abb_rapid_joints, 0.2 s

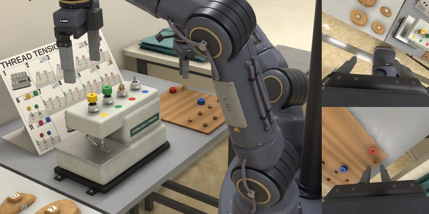R joints 28 45 -35 58 13 67 -87, 438 -625 74, 0 0 -100, 53 -85 0, 27. L joints -16 14 4 62 -21 110 14, 424 221 430, 0 0 -100, 0 -100 0, 110. Torso joints 400. Base. Camera -12 1118 808, 27 -86 -43, -96 -28 -3
T_ROB_R: MoveAbsJ [28.3,44.6,-35.1,57.6,12.8,67.3,-87.0], vmax, fine, tool0;
T_ROB_R: g_MoveTo 26.6;
T_ROB_L: MoveAbsJ [-16.1,13.8,4.2,62.1,-21.0,110.0,13.9], vmax, fine, tool0;
T_ROB_L: g_MoveTo 110.0;
Set_torso [400.0];
Set_base [0.0,0.0,0.0];

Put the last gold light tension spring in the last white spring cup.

T_ROB_R: MoveAbsJ [29.5,45.9,-34.4,57.7,13.0,65.3,-88.3], vmax, fine, tool0;
